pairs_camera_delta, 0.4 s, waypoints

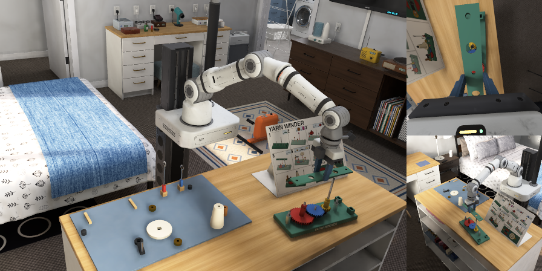R 427 138 1370, -7 88 47, 41 45 -79, 39. Base. Camera 1811, 8 -88 -47

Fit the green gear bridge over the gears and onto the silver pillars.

position x=-5 y=+83 z=+46 rotation rx=+0.0 ry=+0.5 rz=+0.1 grip=-39 | base forward=+0 left=+0 turn_left=+0.0
